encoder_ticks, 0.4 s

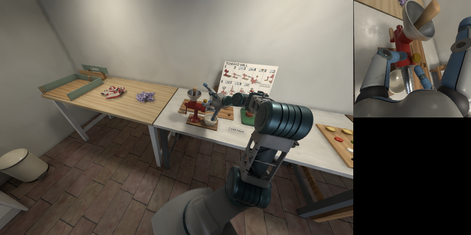R joints 88 -46 10 108 -39 12 68, 566 -333 214, 83 9 -55, 10 -99 0, 31, tips 0 -30 158, 123 0 138, 0 20 153, -124 0 138. Torso joints 543. Base. Camera 17 130 673, 70 -29 -66, -39 -92 0
3045,1527,2167,3282,1600,2183,2826,31,0,-30,158,123,0,138,0,20,153,-124,0,138,543,0,0,2048

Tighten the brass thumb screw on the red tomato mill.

3023,1600,2294,3119,1452,2264,2796,29,0,-25,157,123,0,139,0,23,156,-124,0,138,543,0,0,2048
